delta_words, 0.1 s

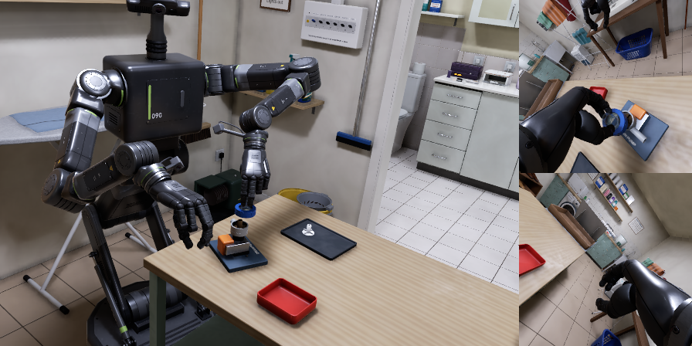R -85 515 835, 27 89 -37, 80 -42 -43, 22, tips 15 28 124, 24 65 125, 6 65 125, -10 40 66, -21 39 60. L 16 566 1155, 0 100 0, -8 0 100, 19, tips 15 -30 124, 24 -64 125, 6 -63 125, -9 -40 59, -21 -40 54. Base. Camera 1541, 4 39 92, 100 -9 0

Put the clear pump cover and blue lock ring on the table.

R right 0t500500500i500500499m500500500r500500500l500500500 L right 44 up 1 away 30 ccw 6 close 15t502491498i499505499m500503498r499499498l500499498 B500500500
